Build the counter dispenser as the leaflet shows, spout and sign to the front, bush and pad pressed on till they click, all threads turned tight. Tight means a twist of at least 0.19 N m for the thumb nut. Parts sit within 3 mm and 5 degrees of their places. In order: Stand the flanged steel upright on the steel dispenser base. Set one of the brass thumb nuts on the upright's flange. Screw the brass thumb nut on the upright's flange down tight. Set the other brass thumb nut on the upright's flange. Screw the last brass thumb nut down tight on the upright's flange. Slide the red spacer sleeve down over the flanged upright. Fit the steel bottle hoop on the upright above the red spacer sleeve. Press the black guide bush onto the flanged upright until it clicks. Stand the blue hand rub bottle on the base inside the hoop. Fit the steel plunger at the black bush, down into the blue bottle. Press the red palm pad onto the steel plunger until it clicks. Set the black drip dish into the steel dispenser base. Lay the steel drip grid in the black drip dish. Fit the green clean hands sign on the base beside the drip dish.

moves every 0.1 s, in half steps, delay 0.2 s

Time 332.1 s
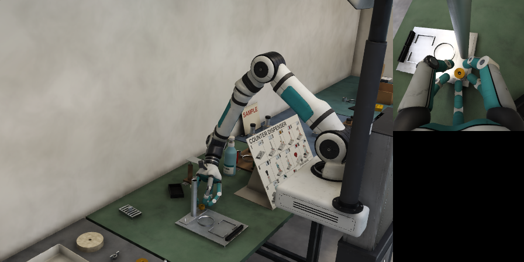C522 R512727624479571433467560573040t500472647i526491646m516523646r484523647l474491646e565595634

R503500500522424572500
R503500500522424572500
R503500500523426573500
R500500500523426573500
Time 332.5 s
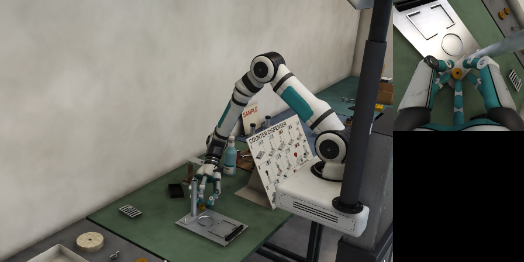C522 R512727624479571432412516544040t500472647i526491646m516523646r484523647l474491646e565595634

R500500500523424570500
R501502498523424570500
R503502500522424572500
R503500500522426572500
